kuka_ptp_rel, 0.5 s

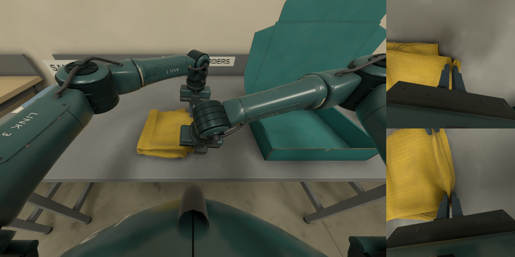R joints 98 22 -101 124 -113 79 107, 388 -10 20, 40 11 -91, 1 -99 -11, 7. L joints 95 -1 -99 51 -81 90 -129, 556 -1 20, -3 7 -100, 0 -100 -7, 8. Torso joints 290. Base. Head 0 45. Camera 110 0 380, 71 0 -71, 0 -100 0

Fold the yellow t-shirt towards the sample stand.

R: PTP_REL {A1 6.33, A2 -3.66, A3 4.74, A4 -3.33, A5 9.87, A6 4.90, A7 -2.79}
R: GRIP(4.5)
L: PTP_REL {A1 4.63, A2 3.18, A3 2.87, A4 2.52, A5 2.36, A6 3.76, A7 -0.35}
L: GRIP(8.2)
